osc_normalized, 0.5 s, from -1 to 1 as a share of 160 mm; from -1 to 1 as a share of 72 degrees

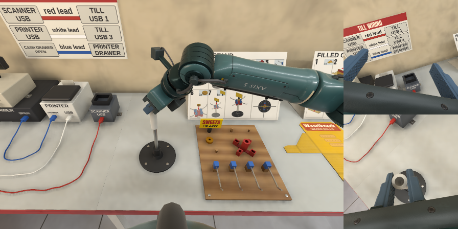R 482 59 240, 36 51 -78, 81 -58 0, 21. L 387 362 446, 98 -18 -7, -19 -88 -43, 110. Base. Head 0 42. Camera 113 0 543, 74 0 -67, 0 -100 0

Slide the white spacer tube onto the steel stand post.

[-0.004, 0.007, -0.478, 0.005, -0.001, 0.007, 0.99, 0.000, 0.000, 0.000, 0.000, 0.000, 0.000, -1.00, 0.000, 0.000, 0.000, 0.000, 0.000]
